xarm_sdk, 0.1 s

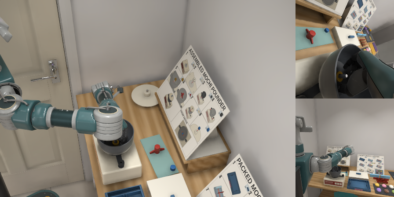R 424 -237 144, -24 -9 -97, 32 -95 1, 26, tips 15 18 124, 15 75 125, 6 43 73, -10 39 64, -22 39 58. Base. Camera -43 -1171 1449, 39 58 -71, 85 -53 3
arm.set_servo_cartesian([424.4, -236.5, 144.2, 179.5, 14.6, 18.3])
arm.set_gripper_position(228)
arm.move_thumb(15.0, 18.4, 124.2)
arm.move_index(15.5, 74.9, 125.1)
arm.move_middle(6.1, 43.5, 73.4)
arm.move_ring(-10.1, 39.2, 64.0)
arm.move_little(-21.7, 39.3, 57.8)
base.move(0.0, 0.0, 0.0)

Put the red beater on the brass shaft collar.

arm.set_servo_cartesian([439.4, -235.7, 188.1, 179.8, 11.5, 15.1])
arm.set_gripper_position(226)
arm.move_thumb(14.7, 18.2, 124.2)
arm.move_index(15.5, 74.1, 125.1)
arm.move_middle(6.1, 43.5, 74.0)
arm.move_ring(-10.2, 39.7, 65.2)
arm.move_little(-21.1, 39.2, 59.0)
